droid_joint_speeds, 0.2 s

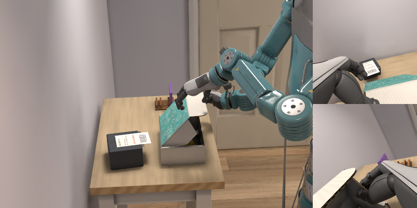R joints 25 22 -69 100 -49 -92 172, 488 -142 925, 93 19 -31, 21 -98 1, 0, tips 17 38 124, 23 51 126, 4 52 125. L joints 64 37 -68 119 36 -75 95, 489 53 1042, 5 -48 -87, -99 -16 4, 61, tips 15 -9 125, 21 -85 125, 4 -85 125. Torso joints 375. Base. Camera 687 1530 1798, -5 -89 -45, -100 8 -4

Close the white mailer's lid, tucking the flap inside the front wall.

[0.00, -0.01, 0.00, 0.00, 0.00, 0.00, 0.00, 1.00, 0.000, 0.000, 0.000, 0.000, 0.000, 0.000, 0.000, 0.000, 0.000, 0.36, -0.76, -0.26, -0.69, 0.39, -0.17, -0.37, 0.36, 0.000, 0.000, 0.000, 0.000, 0.000, 0.000, 0.000, 0.000, 0.000, 0.000, 0.000, 0.000, 0.00]
